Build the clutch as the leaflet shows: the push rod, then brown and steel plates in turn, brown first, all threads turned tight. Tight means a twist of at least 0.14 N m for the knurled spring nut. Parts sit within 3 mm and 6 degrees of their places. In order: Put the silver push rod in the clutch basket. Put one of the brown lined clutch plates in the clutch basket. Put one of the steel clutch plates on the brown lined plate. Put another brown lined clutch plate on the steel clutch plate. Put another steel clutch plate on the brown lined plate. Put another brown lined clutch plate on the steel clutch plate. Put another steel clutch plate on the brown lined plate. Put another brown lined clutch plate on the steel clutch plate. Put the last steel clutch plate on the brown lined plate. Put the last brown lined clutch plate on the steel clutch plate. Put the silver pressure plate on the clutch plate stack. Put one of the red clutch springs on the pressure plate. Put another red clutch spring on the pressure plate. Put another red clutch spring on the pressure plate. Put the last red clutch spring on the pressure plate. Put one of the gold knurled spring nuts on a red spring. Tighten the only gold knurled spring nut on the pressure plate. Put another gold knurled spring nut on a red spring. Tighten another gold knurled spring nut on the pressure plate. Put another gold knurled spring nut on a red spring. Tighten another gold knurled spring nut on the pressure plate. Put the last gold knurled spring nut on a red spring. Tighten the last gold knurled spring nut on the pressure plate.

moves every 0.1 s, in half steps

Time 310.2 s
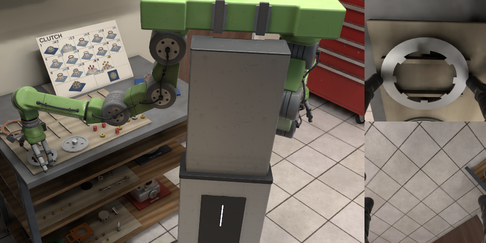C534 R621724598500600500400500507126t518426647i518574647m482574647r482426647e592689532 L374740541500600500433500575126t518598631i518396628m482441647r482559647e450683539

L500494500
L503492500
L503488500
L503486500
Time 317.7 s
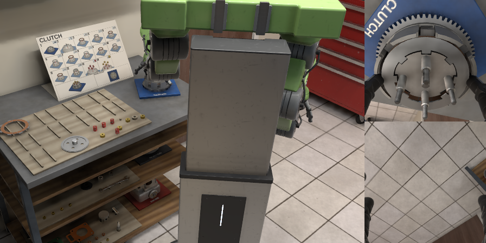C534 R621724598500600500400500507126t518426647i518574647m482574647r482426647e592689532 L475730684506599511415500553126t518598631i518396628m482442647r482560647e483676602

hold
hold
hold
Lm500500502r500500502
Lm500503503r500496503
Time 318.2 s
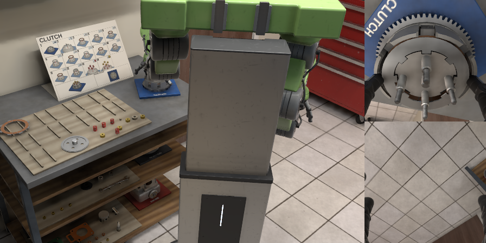C534 R621724598500600500400500507126t518426647i518574647m482574647r482426647e592689532 L475730684506599511415500553126t518598631i518396628m482441648r482560647e483676602

Lm500505503r500495503
L501500498m500505503r500495503
Lm500502502r500497502
Lm500499501r500500501
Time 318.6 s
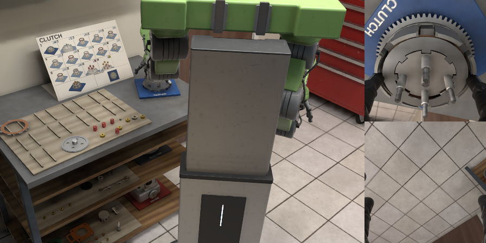C534 R621724598500600500400500507126t518426647i518574647m482574647r482426647e592689532 L475729684506599511415500553126t518598631i518396628m482441650r482560650e483675602

Lm500494499r500505499
Lm500488497r500510498
Lm500485496r500514496
Lm500485495r500515495
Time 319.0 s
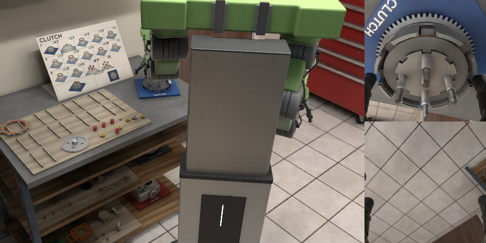C534 R621724598500600500400500507126t518426647i518574647m482574647r482426647e592689532 L475730684506599511415500553126t518598631i518396628m482431648r482568648e483676602

Lm500492497r500513495
Lm500497499r500506498
Lm500500501r500500501
Lm500501501
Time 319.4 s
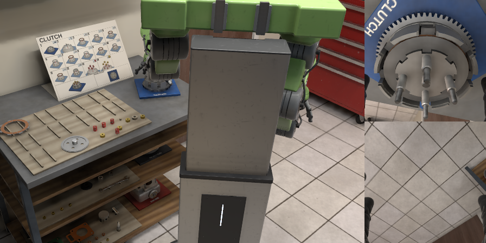C534 R621724598500600500400500507126t518426647i518574647m482574647r482426647e592689532 L475730685506599511416500554126t518598631i518396628m482423645r482578645e483676602

L501488498
L501472498
L502456501m500501500r500499500
L501448498
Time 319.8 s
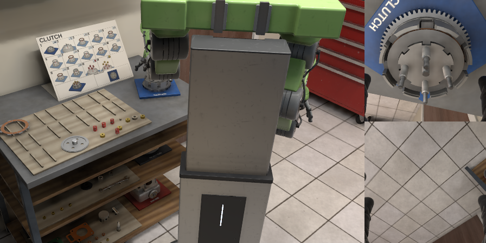C534 R621724598500600500400500507126t518426647i518574647m482574647r482426647e592689532 L475724685506599511416499553126t518598631i518396628m482425646r482575646e483675602

L495444494
L482444484497502500500
L460448471496506502500
L433460453492514504500
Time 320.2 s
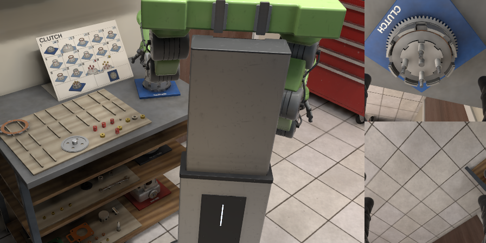C534 R621724598500600500400500507126t518426647i518574647m482574647r482426647e592689532 L469713681505599509417499556126t518598631i518396628m482425646r482575646e481672602

L412472441491518506500
L404482435488520506500
L404488435489520509500
L405490433489520509500
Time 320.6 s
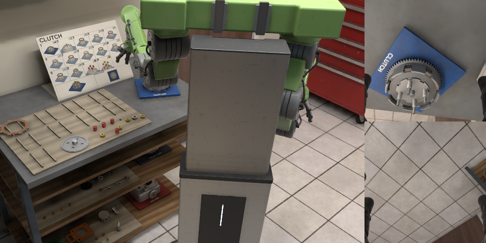C534 R621724598500600500400500507126t518426647i518574647m482574647r482426647e592689532 L450709668501600503426499567126t518598631i518396628m482425646r482575646e474671598

L405492433489520509500
L405494433489520509500
Re502502501 L405496433490520510500e470482473
L405498433490518510500
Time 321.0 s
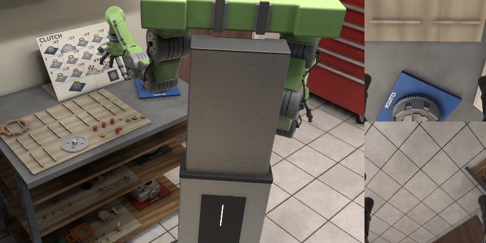C534 R621724598500600500400500507126t518426647i518574647m482574647r482426647e592689532 L433708657496600497435500576126t518598631i518396628m482425646r482575646e467668592

L405498433493520510500
L407500435493520510500
L407498435492520511500
L408500433492520511500
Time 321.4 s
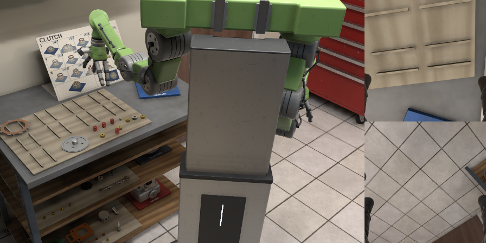C534 R621724598500600500400500507126t518426647i518574647m482574647r482426647e592689532 L413709644489599493446500584126t518598631i518396628m482425646r482575646e461667586

L407500435493520512500
L408500436495518511500
L409502434495518511500
L408502433495520514500
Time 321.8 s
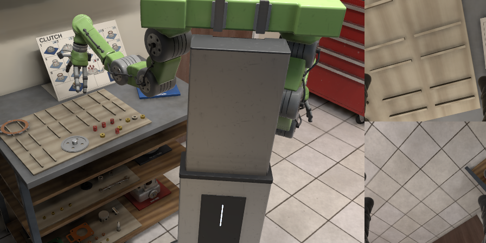C534 R621724598500600500400500507126t518426647i518574647m482574647r482426647e592689532 L393709631481598491458500591126t518598631i518396628m482425646r482575646e455668581

L408502433495520514500
L409504434496520512500
L408504436498520513500
L408506436498520513500
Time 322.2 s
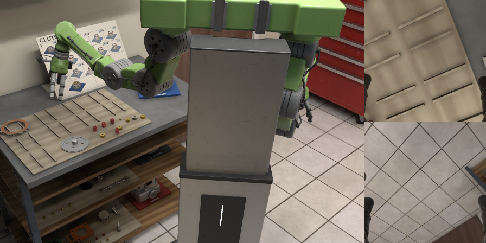C534 R621724598500600500400500507126t518426647i518574647m482574647r482426647e592689532 L373710617472596491472500596126t518598631i518396628m482425646r482575646e449669575

L409508434498520513500
L411510433498520513500
L412514434499520514500
L411518435499520514500
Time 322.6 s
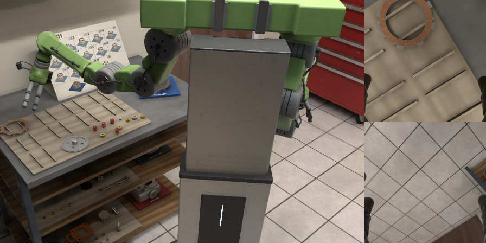C534 R621724598500600500400500507126t518426647i518574647m482574647r482426647e592689532 L354713604463593494486500599126t518598631i518396628m482425646r482575646e442670569

L413524436499520514500
L416528439499520514500
L430538447501518513500
L446542458502514511500
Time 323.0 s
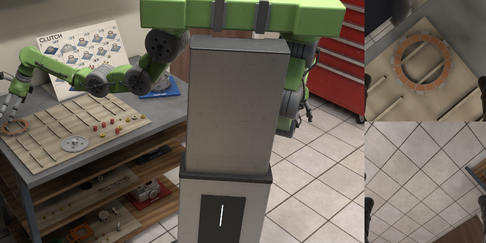C534 R621724598500600500400500507126t518426647i518574647m482574647r482426647e592689532 L336719592455589499500501600126t518598631i518396628m482425646r482575646e435670563

L466544473501510508500
L483536485
L496524495
L501510498
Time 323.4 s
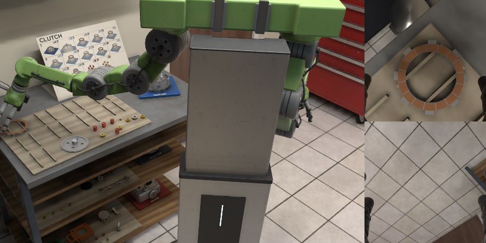C534 R621724598500600500400500507126t518426647i518574647m482574647r482426647e592689532 L331727589452588501504501600126t518598631i518396628m482425646r482575646e434671561

hold
hold
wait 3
L503496500
L504496501
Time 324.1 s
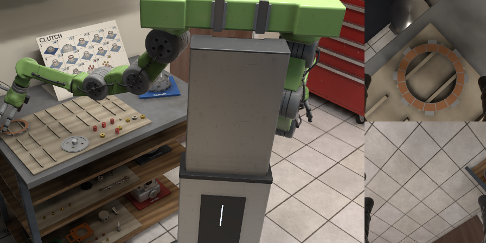C534 R621724598500600500400500507126t518426647i518574647m482574647r482426647e592689532 L331727589452588502504500600126t518598631i518396628m482425646r482575646e434672561

hold
hold
hold
L499510504502502501500e497512500
L500522510502504501500
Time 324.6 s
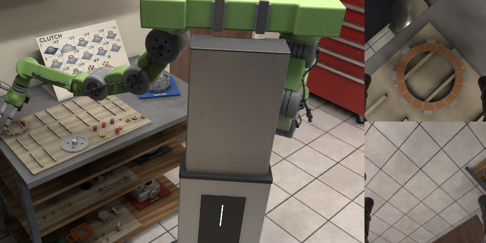C534 R621724598500600500400500507126t518426647i518574647m482574647r482426647e592689532 L331728589452588502504500600126t518598631i518396628m482425646r482575646e434672561

L500532510
L501528506
L503528500
L504522498
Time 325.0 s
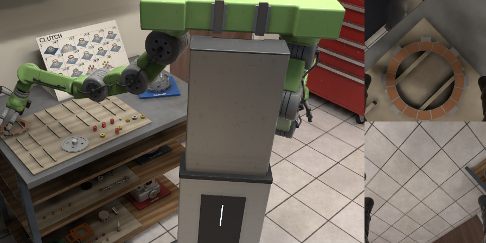C534 R621724598500600500400500507126t518426647i518574647m482574647r482426647e592690532 L331734591452588503506500600126t518598631i518396628m482425646r482575646e433674562

L504518498
L501512498
L501508498
hold
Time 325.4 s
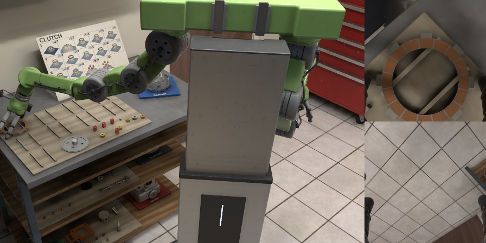C534 R621724598500600500400500507126t518426647i518574647m482574647r482426647e592690532 L331738591452588503506500600126t518598631i518396628m482425646r482575646e433674562

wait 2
Lm500502499r500499499
hold
Lm500502500r500498500
Lm500505501r500496501
Lm500506501r500495501
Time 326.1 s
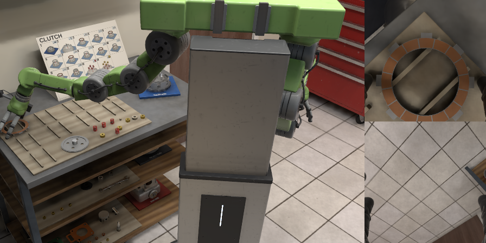C534 R621724598500600500400500507126t518426647i518574647m482574647r482426647e592690532 L331738591452587503506500600126t518598631i518396628m482428646r482573646e433674562

hold
Lm500505500r500496500
Lm500505500r500496500
Lm500506500r500496500
Lm500508501r500494500
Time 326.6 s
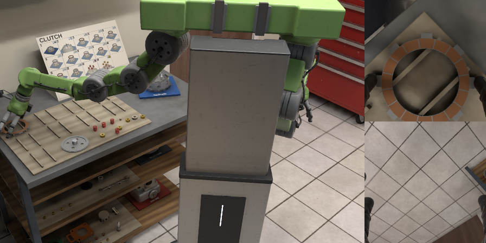C534 R621724598500600500400500507126t518426647i518574647m482574647r482426647e592690532 L331738591452588503506500600126t518598631i518396628m482434646r482568646e433674562

Lm500511502r500493501
Lm500513503r500490502
Lm500514503r500488503
Lr500485503
Lm500515503
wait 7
L501480498
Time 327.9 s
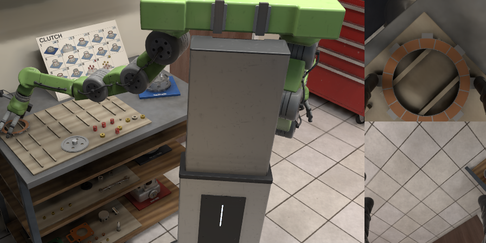C534 R621724598500600500400500507126t518426647i518574647m482574647r482426647e592690532 L331738591452588503506500600126t518598631i518396628m482435646r482568645e433674562

L501462498
L503446500
L509442501
L527434514500504500500
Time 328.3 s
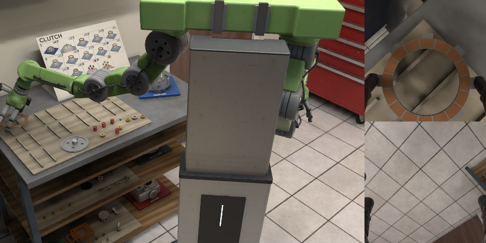C534 R621724598500600500400500507126t518426647i518574647m482574647r482426647e592690532 L332729591451587503506500600126t518598631i518396628m482436646r482568645e434674561

L548430530500506500500
L569438545500508500500
L580448553498508499500
L588462559500510497500
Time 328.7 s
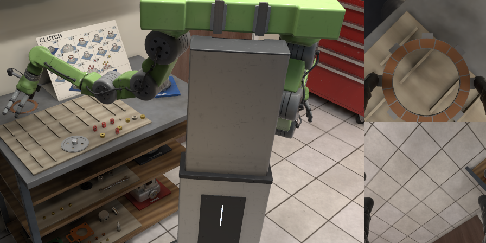C534 R621724598500600500400500507126t518426647i518574647m482574647r482426647e592690532 L342718598451587505510500599126t518598631i518396628m482436646r482568645e443677563

L589468562500510497500
L591476561500508497500
L593480563500508500500
L595484564500510500500
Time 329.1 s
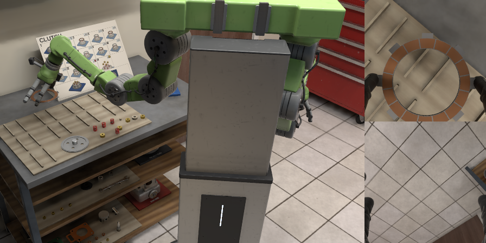C534 R621724598500600500400500507126t518426647i518574647m482574647r482426647e592690532 L362711613452587509517500599126t518598631i518396628m482436646r482568645e453680566

L595484564500510497500
L595486564500510497500
L593488563498510499500
L593490563500510500500
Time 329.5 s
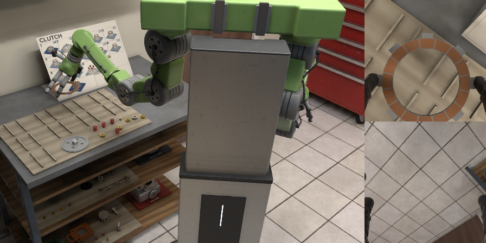C534 R621724598500600500400500507126t518426647i518574647m482574647r482426647e592690532 L381709626453587512524500597126t518598631i518396628m482436646r482568645e462682569

L593488563501508498500
L594492561501508498500
L593492563500510500500
L595492564500510500500
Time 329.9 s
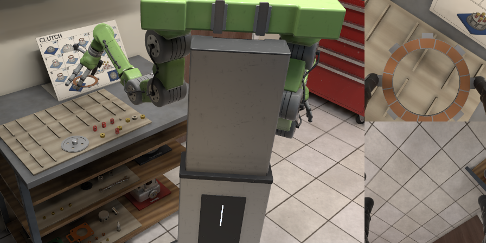C534 R621724598500600500400500507126t518426647i518574647m482574647r482426647e592690532 L398707637454587514529500596126t518598631i518396628m482436646r482568645e470683572

L593494563500510497500
L594494561500510497500
L591494561500510500500
L593494563500510500500
